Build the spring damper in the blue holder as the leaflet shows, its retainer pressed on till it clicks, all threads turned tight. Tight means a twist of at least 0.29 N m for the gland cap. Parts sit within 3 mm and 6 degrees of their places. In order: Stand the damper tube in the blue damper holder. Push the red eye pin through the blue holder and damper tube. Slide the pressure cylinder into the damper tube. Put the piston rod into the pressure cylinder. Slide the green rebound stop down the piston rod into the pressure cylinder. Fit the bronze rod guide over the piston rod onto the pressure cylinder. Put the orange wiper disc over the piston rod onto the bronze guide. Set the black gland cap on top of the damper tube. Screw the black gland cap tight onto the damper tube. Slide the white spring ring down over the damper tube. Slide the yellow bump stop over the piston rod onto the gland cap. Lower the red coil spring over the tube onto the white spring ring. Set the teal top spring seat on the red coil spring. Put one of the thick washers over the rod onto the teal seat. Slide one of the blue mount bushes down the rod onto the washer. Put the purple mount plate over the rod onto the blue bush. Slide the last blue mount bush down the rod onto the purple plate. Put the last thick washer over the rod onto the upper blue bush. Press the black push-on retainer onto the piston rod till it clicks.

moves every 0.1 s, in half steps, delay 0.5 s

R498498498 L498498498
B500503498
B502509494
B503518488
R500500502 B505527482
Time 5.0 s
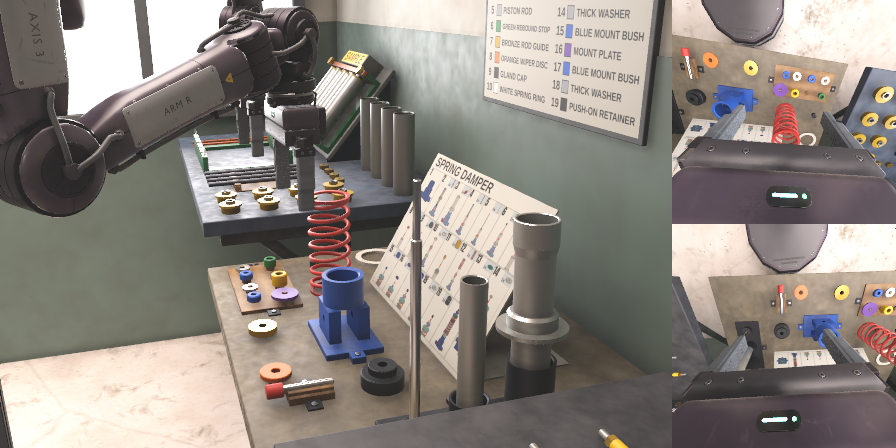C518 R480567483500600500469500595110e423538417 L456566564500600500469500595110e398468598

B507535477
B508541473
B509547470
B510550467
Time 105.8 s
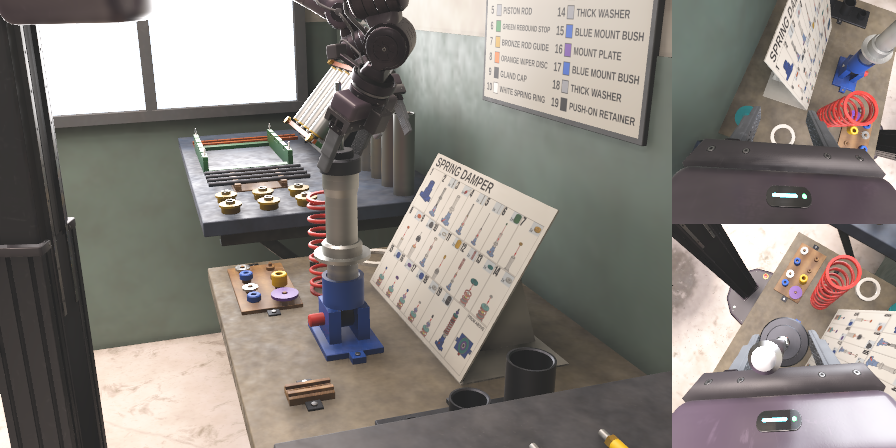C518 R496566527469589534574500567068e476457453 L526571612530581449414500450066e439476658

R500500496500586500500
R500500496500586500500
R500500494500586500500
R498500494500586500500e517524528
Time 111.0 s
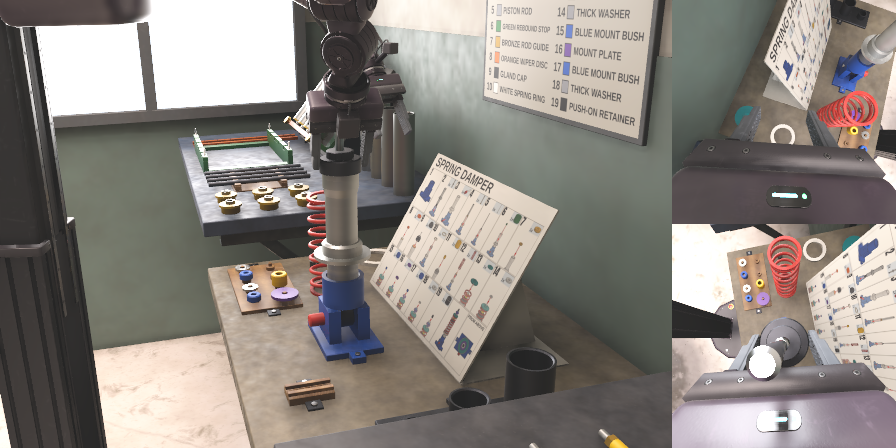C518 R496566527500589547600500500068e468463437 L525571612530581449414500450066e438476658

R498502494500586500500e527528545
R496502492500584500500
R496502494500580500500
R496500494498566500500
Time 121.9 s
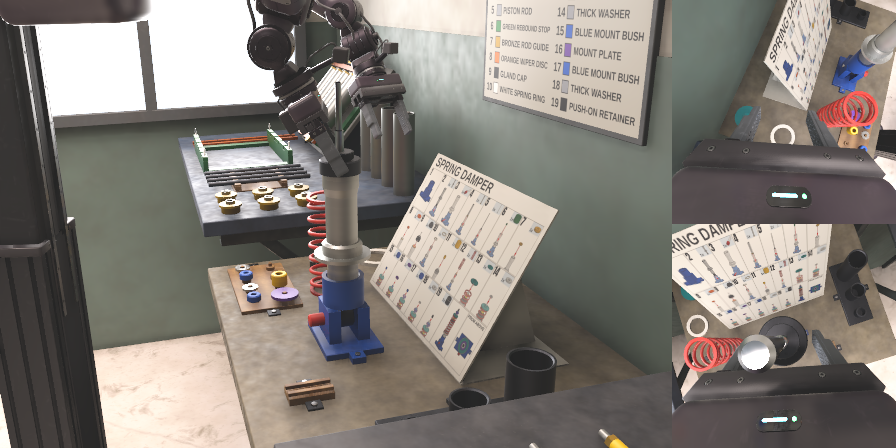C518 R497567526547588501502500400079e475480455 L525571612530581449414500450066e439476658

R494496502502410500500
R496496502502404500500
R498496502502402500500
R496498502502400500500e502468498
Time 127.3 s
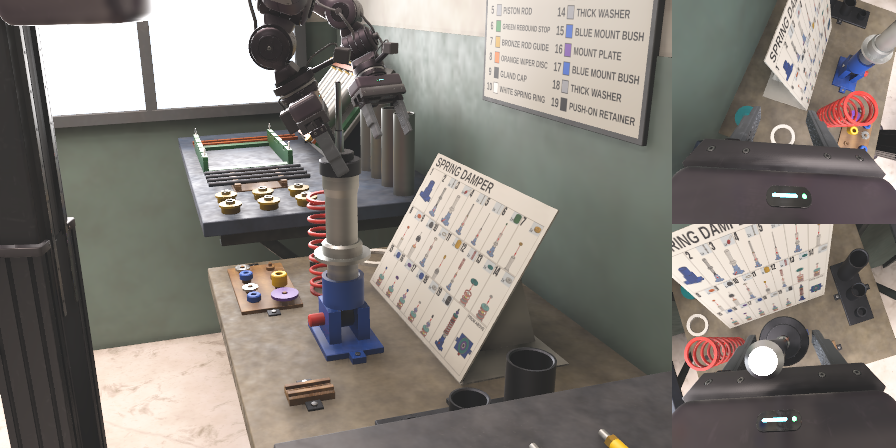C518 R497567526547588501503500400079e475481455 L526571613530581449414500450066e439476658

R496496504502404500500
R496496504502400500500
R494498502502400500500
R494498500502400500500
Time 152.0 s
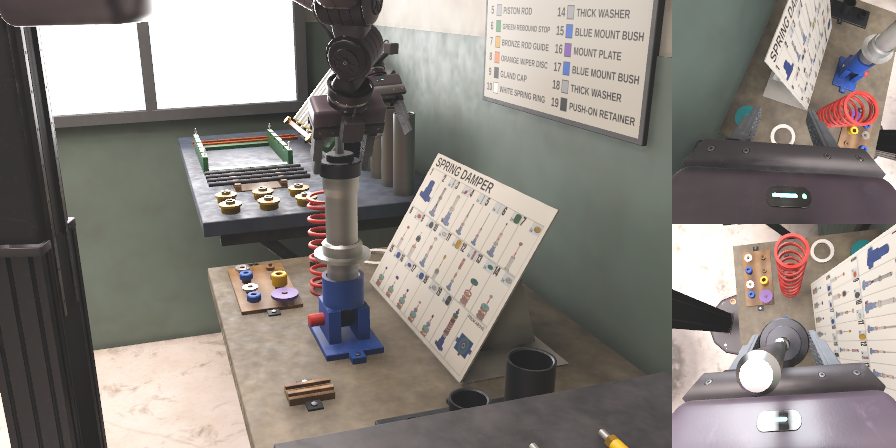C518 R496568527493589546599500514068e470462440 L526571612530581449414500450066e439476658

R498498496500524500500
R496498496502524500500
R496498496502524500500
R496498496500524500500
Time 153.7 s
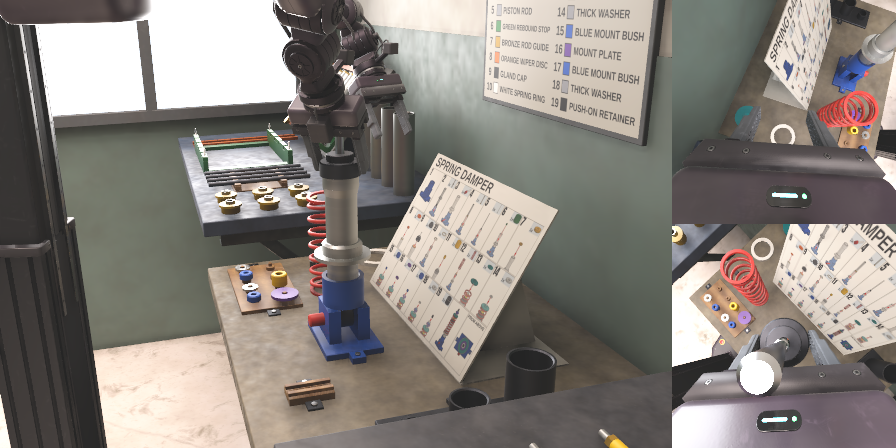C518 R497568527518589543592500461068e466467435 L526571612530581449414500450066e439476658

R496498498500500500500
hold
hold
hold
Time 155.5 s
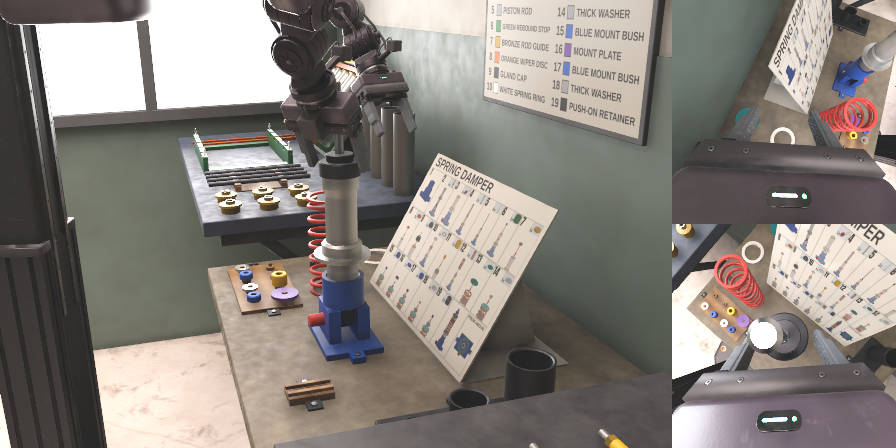C518 R495564523523588541587500451083e461466428 L530568611533579448417497444087e440476657

R554478419506500498500e457490477 L492544508498462494500
R554480419504500496500e468490485 L480558510500462494500
R552480419504500496500 L470570513502464492500
R550480417504500498500 L460580517502464492500
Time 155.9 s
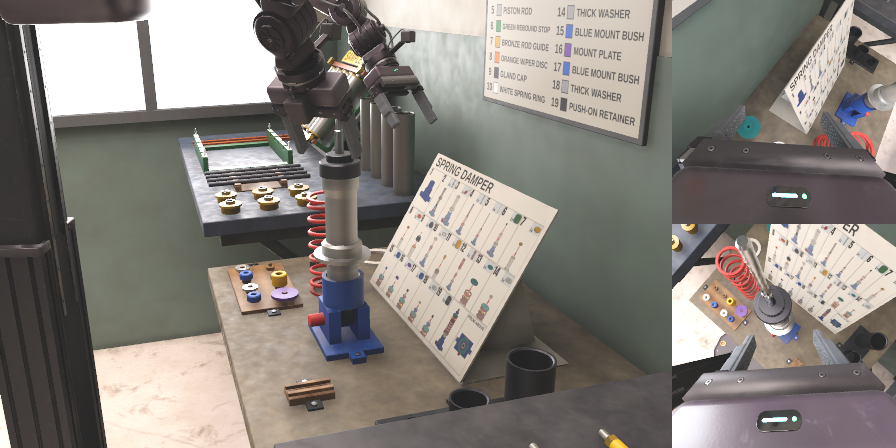C518 R494555506524587542587500451083e445462415 L538565608546574451433493426110e438479657

R550478417504500498500 L452588519502466492500
R552478419506500496500 L452590519504466492500
R548480425506500496500 L449592521504466494500
R544482431 L449592521502466494500
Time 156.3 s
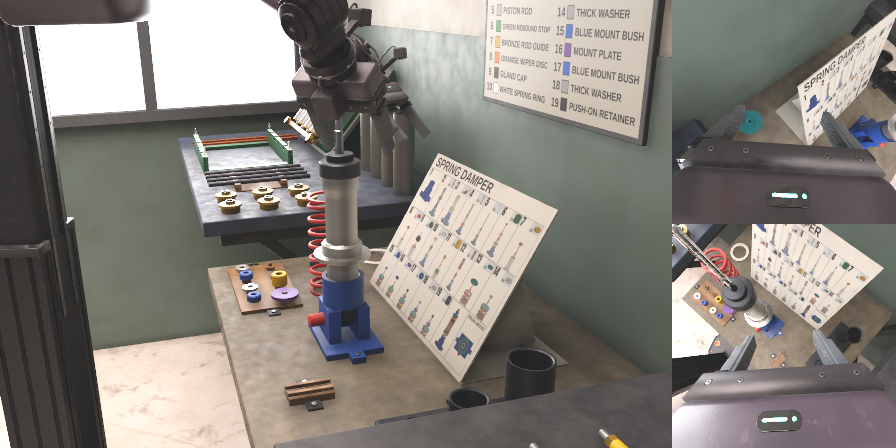C518 R506551488526585546587500451083e435460410 L536576610561571466457494410110e434484658

R535484445502502498500 L453594521502466492500
R527488461502500498500 L456596519504466492500e505576444
R515494478502500498500 L466592517504468492500
L478590515502468492500
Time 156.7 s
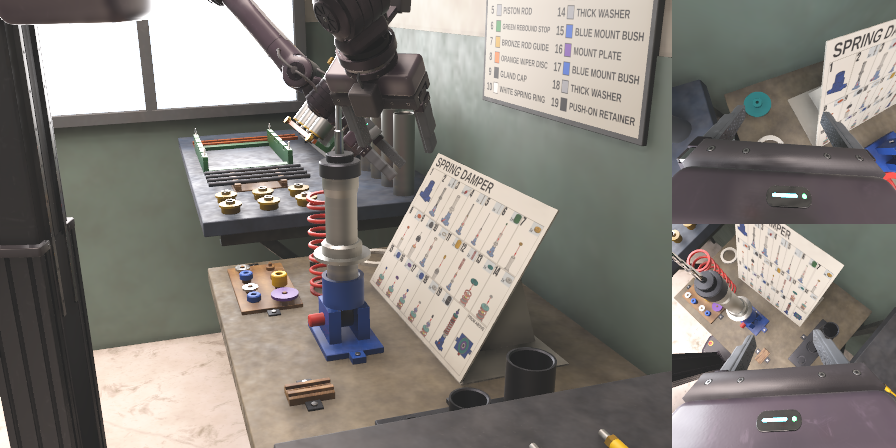C518 R518546469528582550587500451083e432460409 L526596614571568485482498402110e432495654

L488576510502474494500
L498552506502482496500
R496498500 L502528504500490498500
L500510500500496500500
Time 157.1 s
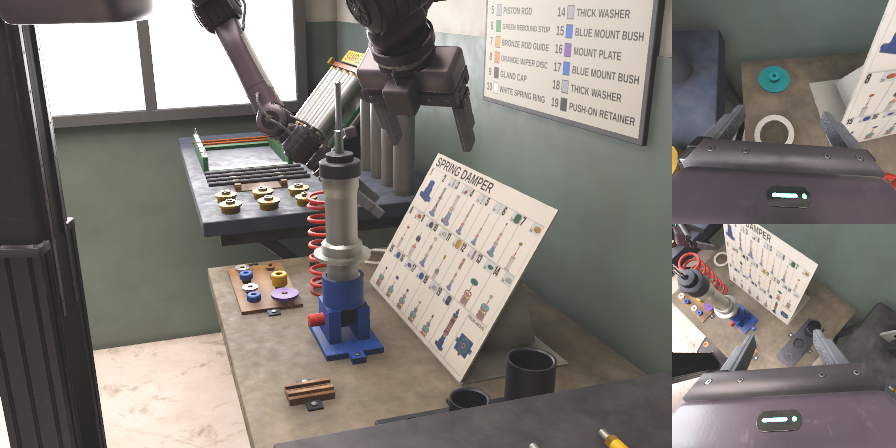C518 R525543458529581551587500451083e434460409 L516617619576565506508500400110e431511643

hold
L498498502
hold
hold
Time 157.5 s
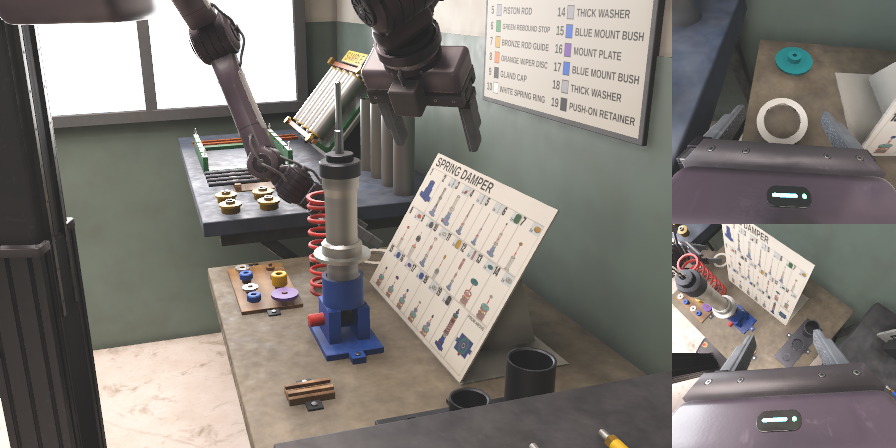C518 R525543458529580552587500451083e434460409 L514632621576561520525500403110e431522629

R498498502
hold
hold
R498496506 L500500502
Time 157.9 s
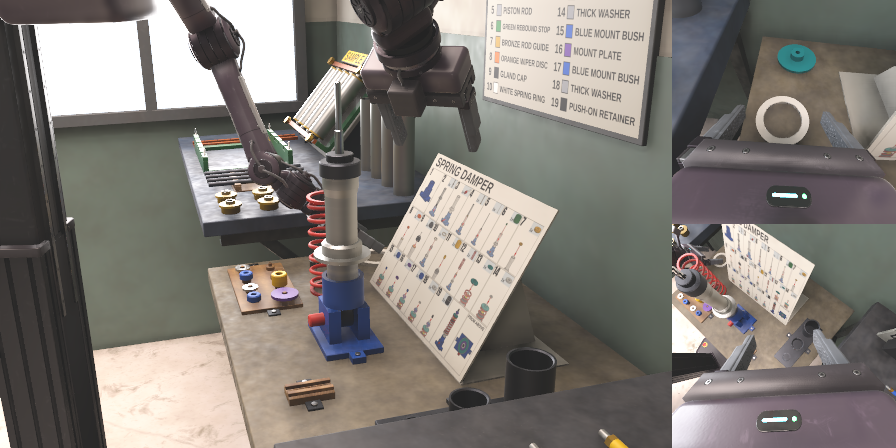C518 R525543458529581552587500451083e434460409 L514632621576561521526500403110e431523629

hold
R498498504 L498498502
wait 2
L508518502
L516538502
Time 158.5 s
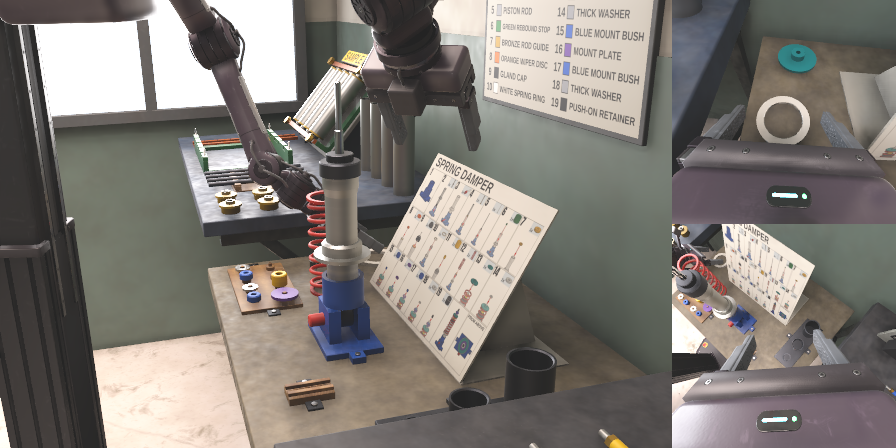C518 R525543458529580552587500451083e434460409 L515633621576562520526500403110e432523629

L514542500
L510534502
L504518502
hold
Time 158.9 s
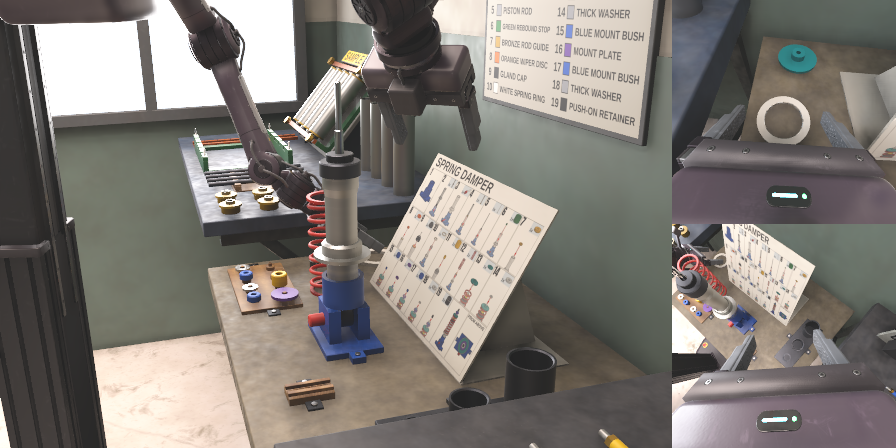C518 R525543459529581552587500451083e434460409 L515634622576561521526500403110e432524626

hold
L498498502500500500473
hold
hold
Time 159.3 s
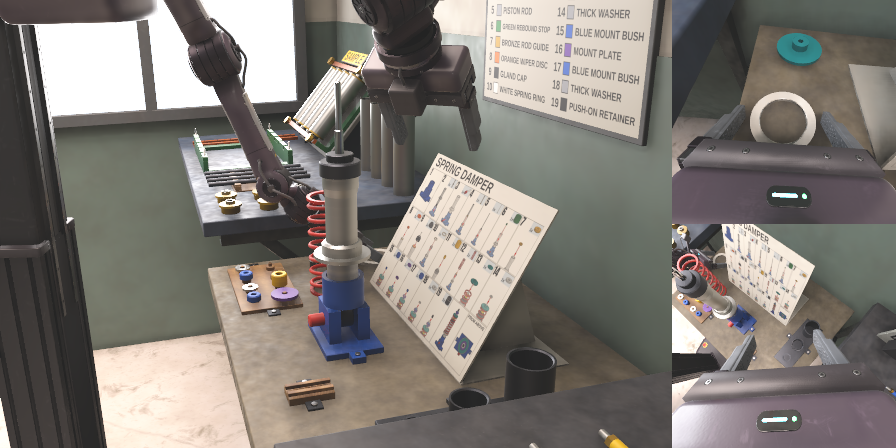C518 R526543458529581552587500451083e434460409 L518642621576562520526500403110e434530610

hold
hold
hold
hold
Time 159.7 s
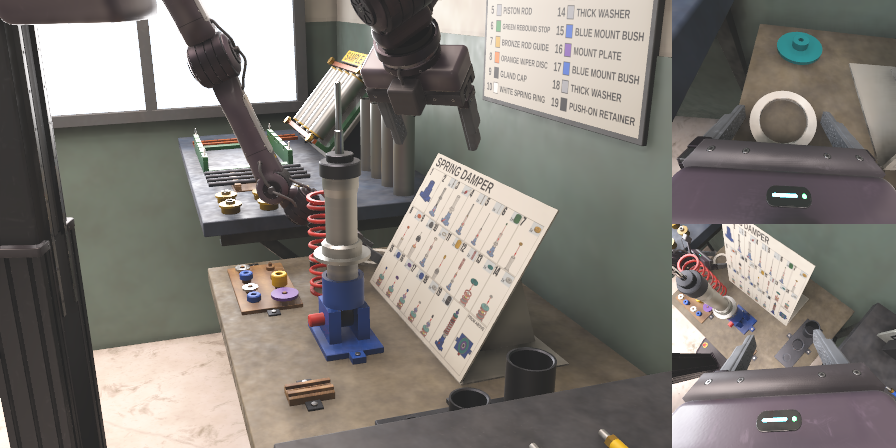C518 R525543458529580552587500451083e434460409 L518642622576562520526500403110e434530610

hold
L498478502
L498456502500502500500
L500434500500508500500
L498420492500516500500
L494408486498520500500
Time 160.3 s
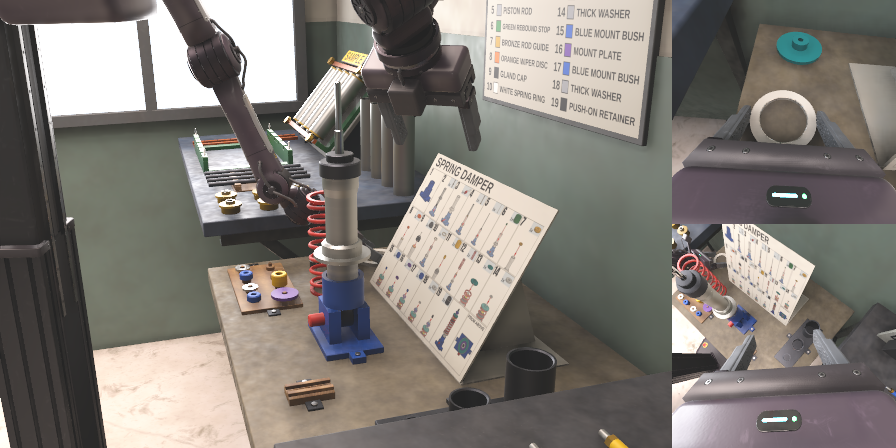C518 R525543458529580552587500451083e434460409 L518642621576562520526500403093e434530610

L494400480498522498500
L495396476500524498500
L495396476500524500500
L495396478500524500500
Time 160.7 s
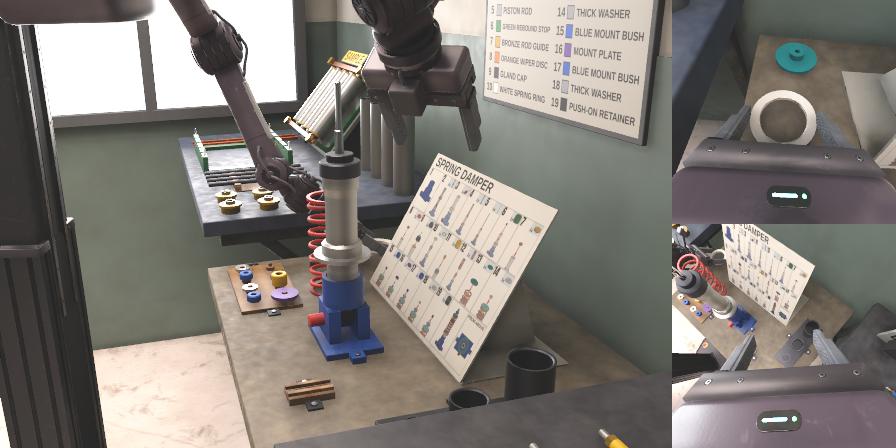C518 R526543459529580552587500451083e434460409 L518631621577562518522501402093e433520632

L495396478498524500500
L495396474498524498500
L495396472500524498500
L493398470500524500500
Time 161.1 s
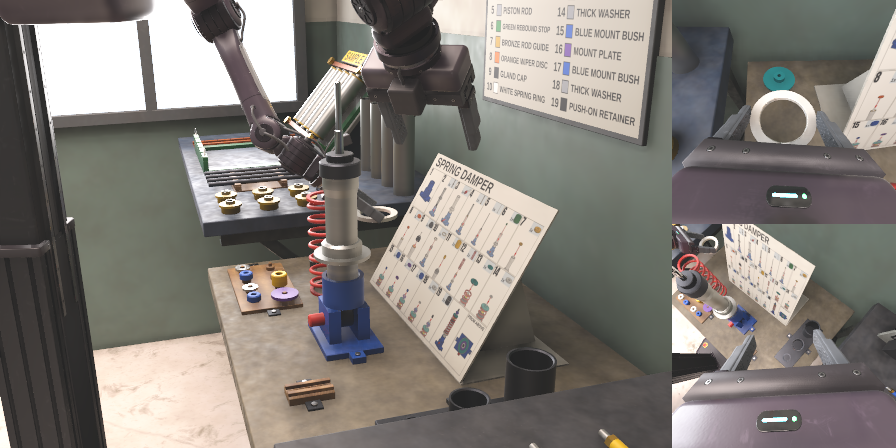C518 R525543459529581552587500451083e434460409 L517609616579562505505500400093e430503650

L493398466500524500500
L491400460500524500500
L489404454498526500500
L487408446498526500500
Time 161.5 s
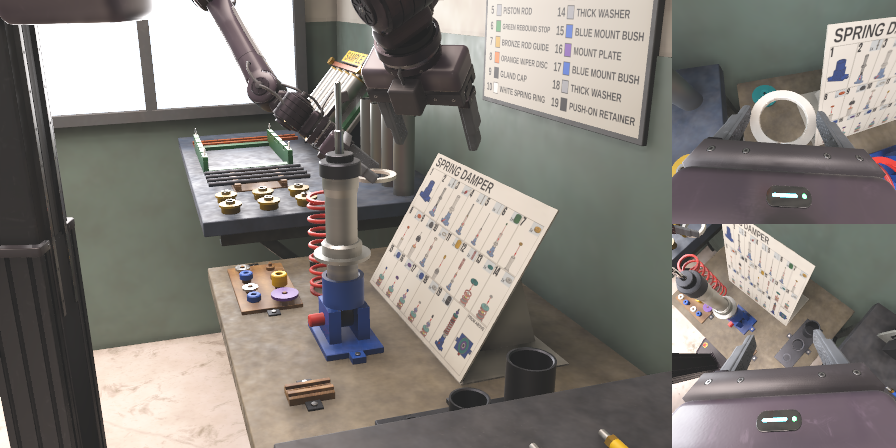C518 R525543459529581552587500451083e434460409 L516586611578562490488500401093e424488660

L487412440500526500500
L486418432500526500500
L482424424500526500500
L480432418500524500500
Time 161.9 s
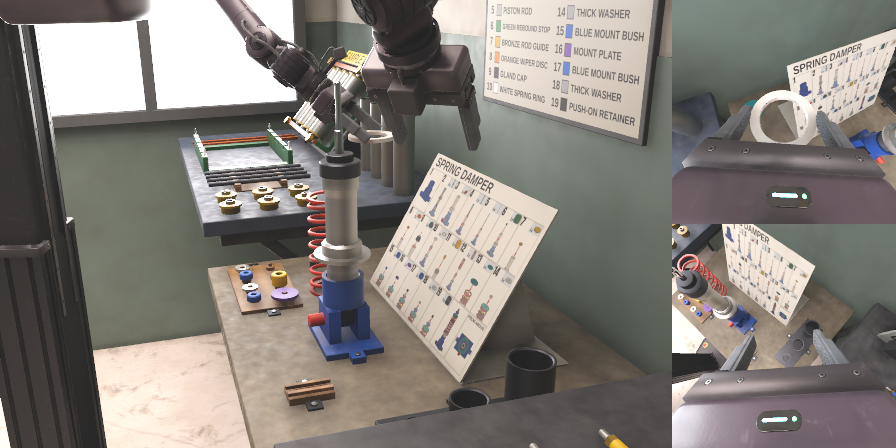C518 R525543459529581552587500451083e434460409 L514564603575562476470500405093e417475665

L480440412498524500500
L478446407498524500500e544510489
L478450405500524500500
L478456403500524500500
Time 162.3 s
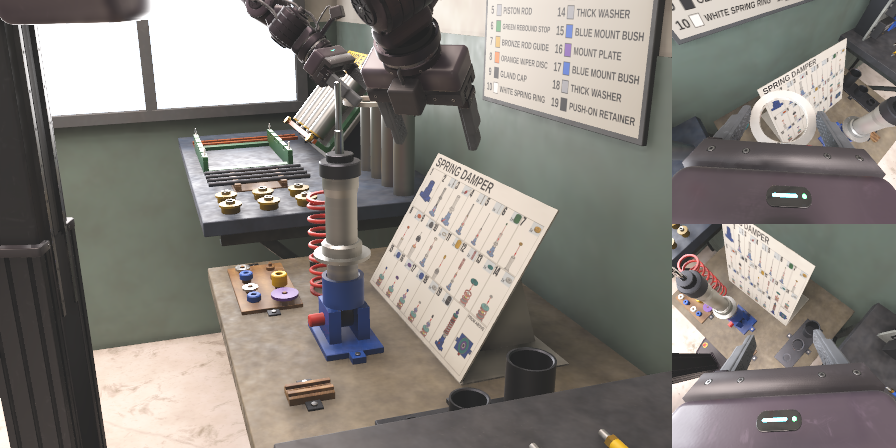C518 R525543459529581552587500451083e434460409 L511545588569562462451500413093e415470666

L474466399500524500500
L474476397500524500500
L474486397500524500500
L476500401500522500500
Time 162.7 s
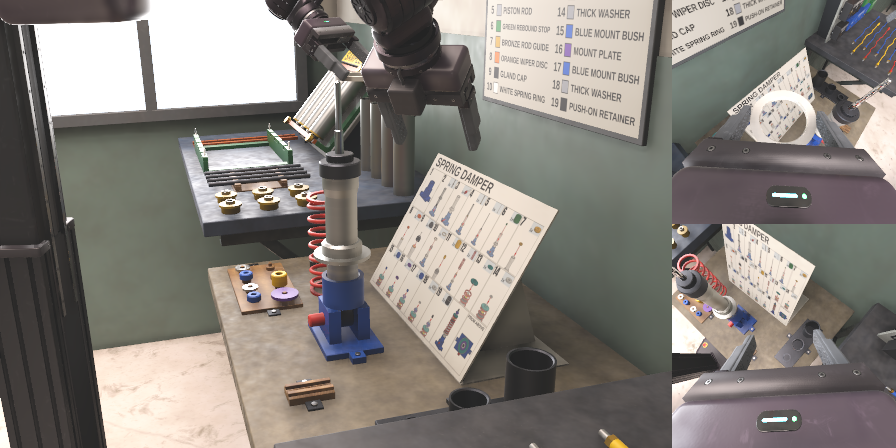C518 R525543459529581552587500451083e434459409 L507532568561561450436500423093e423472664

L478510407498522500500
L480512427498518500500e553520455
L483508450500512500500
L491502474500506500500
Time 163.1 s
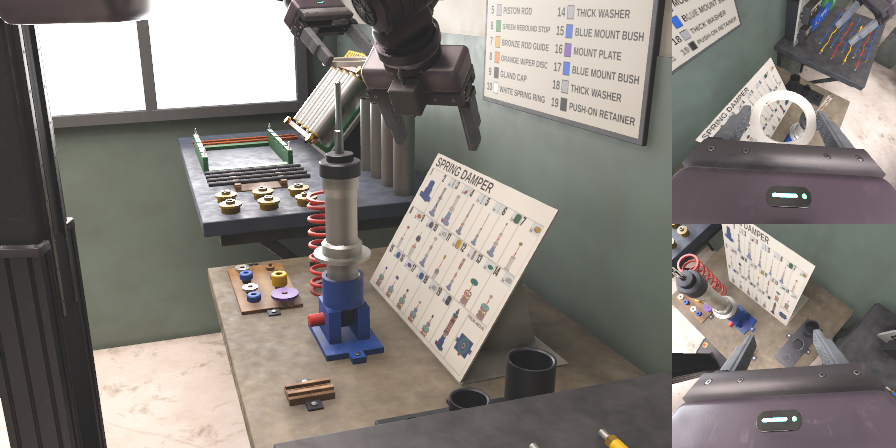C518 R525543459529581552587500451083e434460409 L502526546550562439423500436093e440478657

L494502494
hold
hold
hold
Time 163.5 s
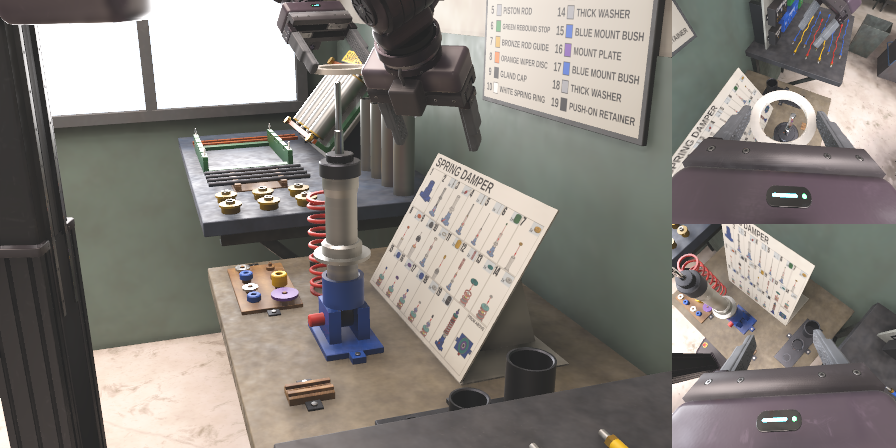C518 R526543458529581552587500451083e434460409 L498528527541562432414500448093e452483647

hold
hold
hold
hold
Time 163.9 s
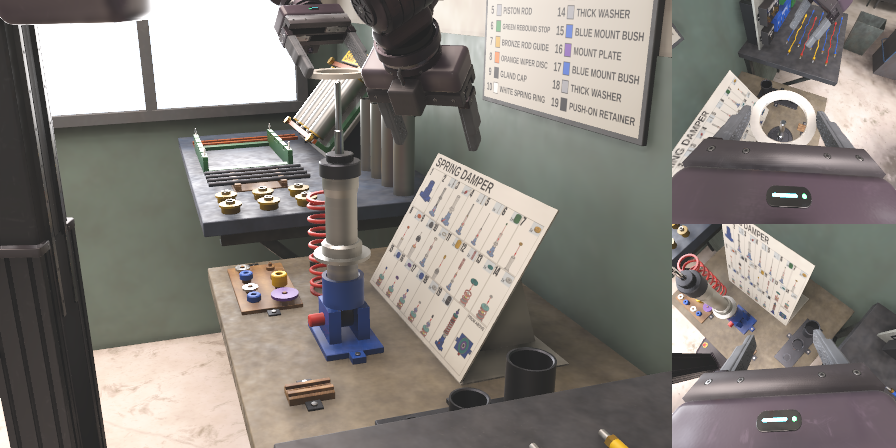C518 R525543458529580552587500451083e434460409 L497528524539562432414500450093e453484646

hold
hold
hold
L496498504
hold
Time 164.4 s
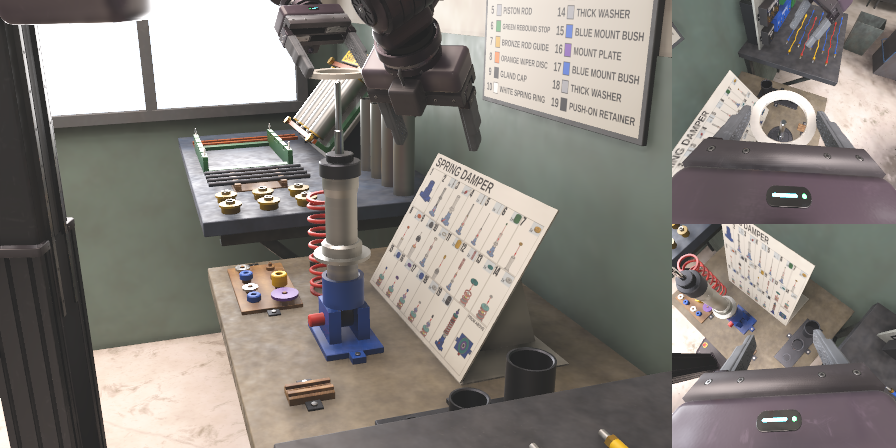C518 R525543458529580552587500451083e434460409 L497528524539562432414500450093e453484646

hold
L498520504
L498544504
L498564502
L498582502
L496590502500500498500
L496590504
L496580504
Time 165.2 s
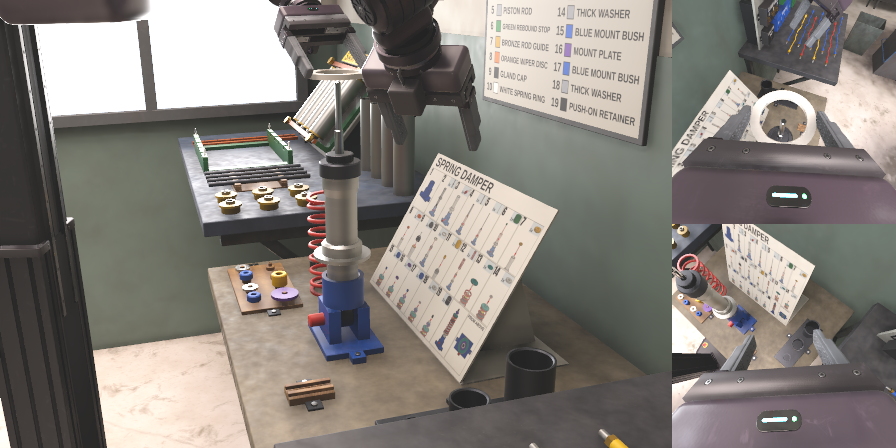C518 R525543458529580552587500451083e434460409 L497531525539562432413500450093e452486647

L496568502
L496560502
L498558504
L496570504
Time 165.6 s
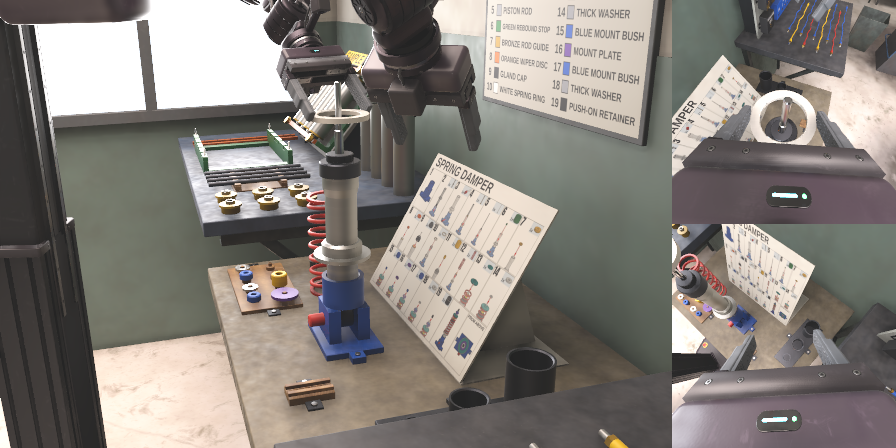C518 R526543458529581552587500451083e434460409 L497550525539562432413500450093e449494645

L496580502
L496586502e503532470
L498588502e503532468
L500584504e501534466
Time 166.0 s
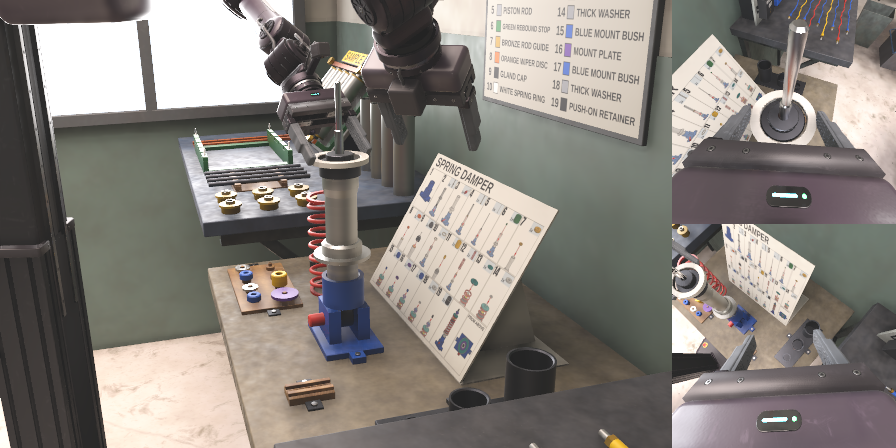C518 R525543458529580552587500451083e434460409 L497565525540562432413500450093e447500642

L498576504
L496558502
L496540502
L496522504500500500500
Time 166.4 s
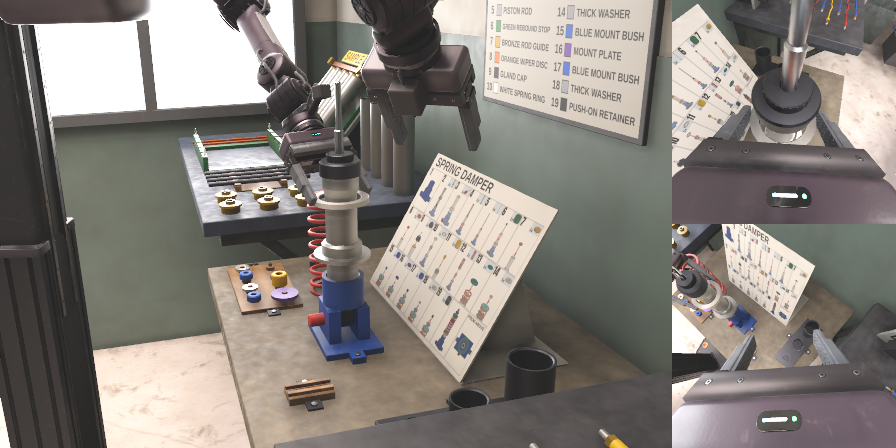C518 R525543458529581552587500451083e434460409 L497584525540562432413500450093e447507636

hold
hold
L498500504500500500517
hold
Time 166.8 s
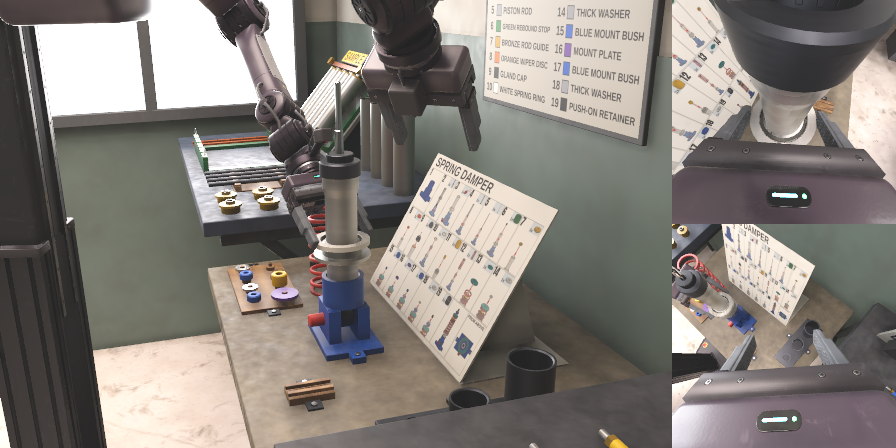C518 R526543458529581552587500451083e434460409 L497599525540561432414500450093e446513630

hold
hold
hold
L498496500
L496496504
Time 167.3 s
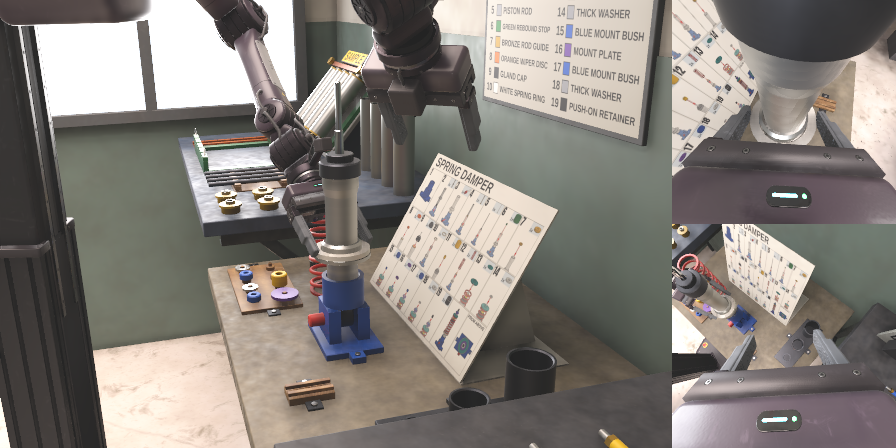C518 R525543458529580552587500451083e434460409 L497601525540561432413500450093e446514630

L487494522
L475490541
L460486563
L448484579500500500460
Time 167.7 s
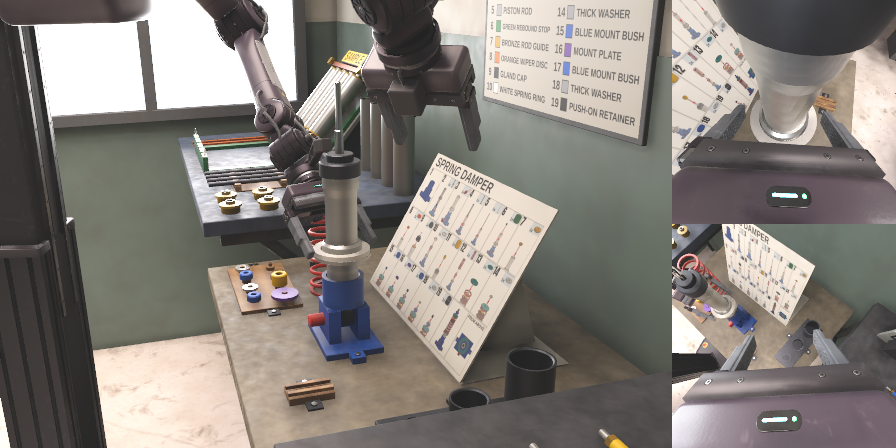C518 R525543458529581552587500451083e434460409 L497601525540561432414500450110e446514630

L432490574502498502460
L415500560504496504460
L403510538508494506460
L400520520512490506460
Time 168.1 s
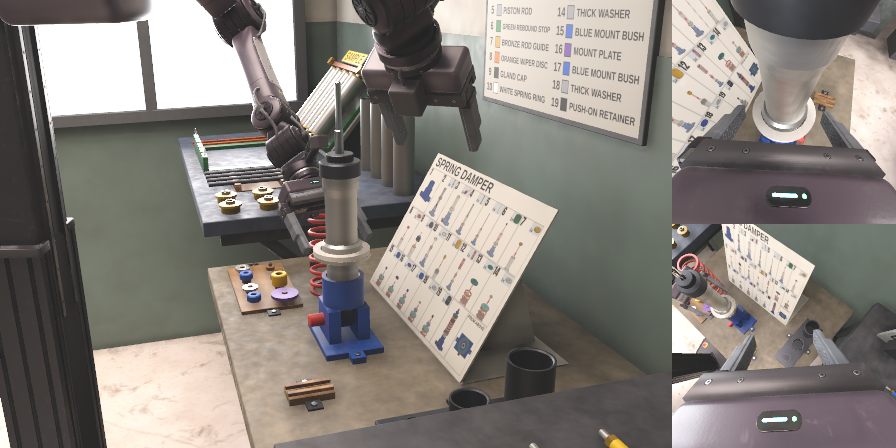C518 R526543458529580552587500451083e434460409 L493600531540561432414500450110e442510637

L399528522514488508468
L409532540514488510500
L440534569516488510500
L474536591516488510500
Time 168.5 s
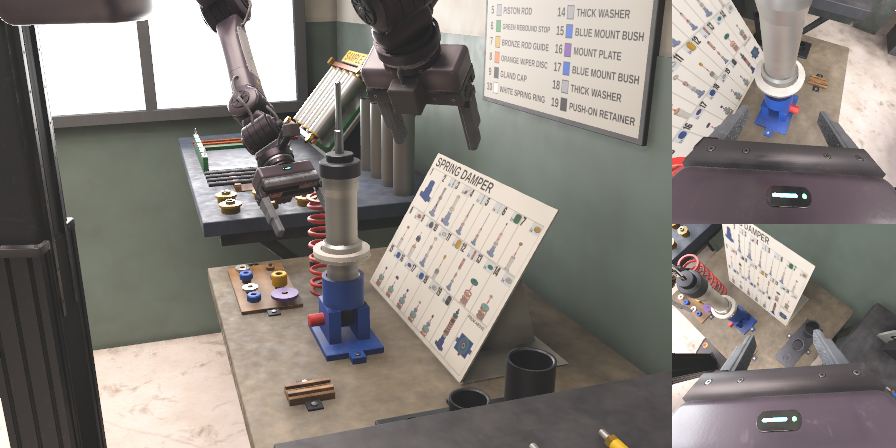C518 R525543459529581552587500451083e434460409 L477599546540564435415500448086e432505648

L504536602514488512500
L524538601512488512500e504470516
L530548583512488510500e514488502
L527558563512490510500
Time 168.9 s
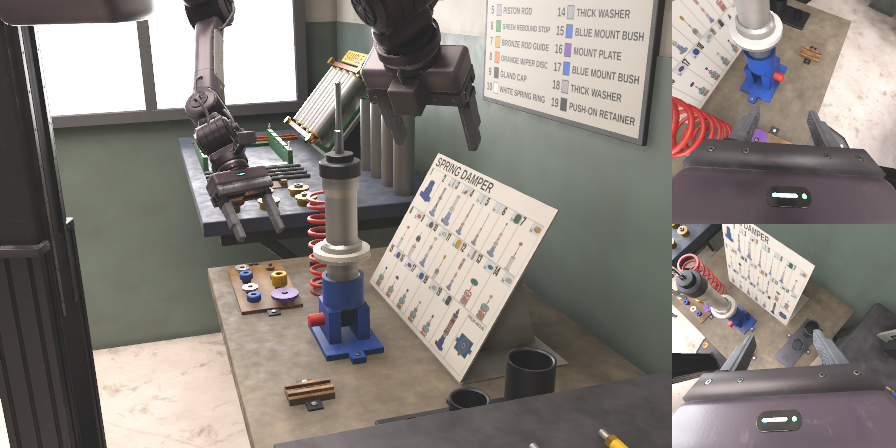C518 R525543458529580552587500451083e434460409 L457605553540574446420500441055e425505651

L517554532510492508500
L510542508506494504500
L502524500504498502500
hold
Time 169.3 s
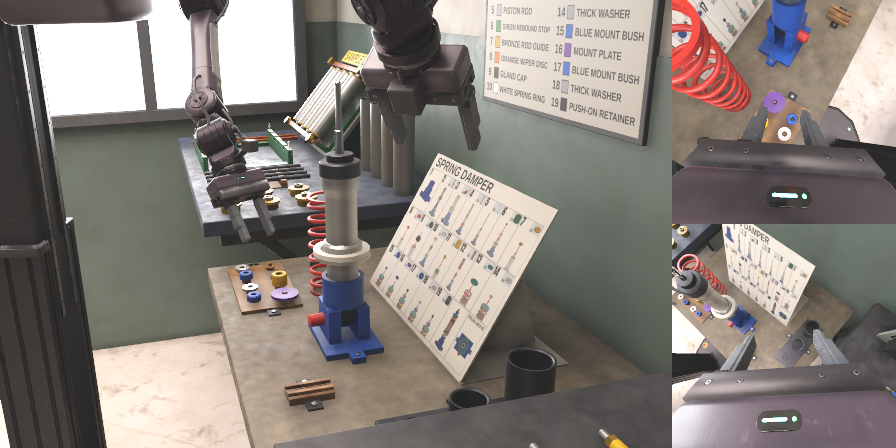C518 R526543459529581552587500451083e434459410 L459614575538582457426500433047e424500654

L500498500500500500500
hold
hold
L498500502
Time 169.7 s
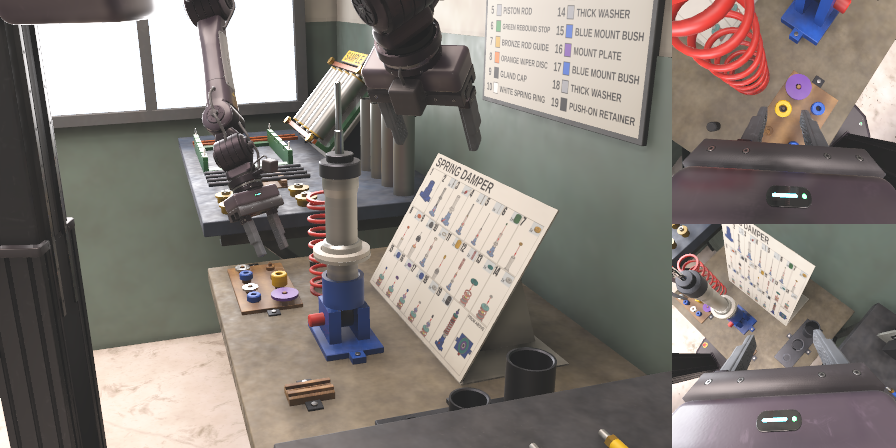C518 R526543458529581552587500451083e434459409 L462625581536586464429500429047e427504651

hold
hold
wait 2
L498500500
L498500498
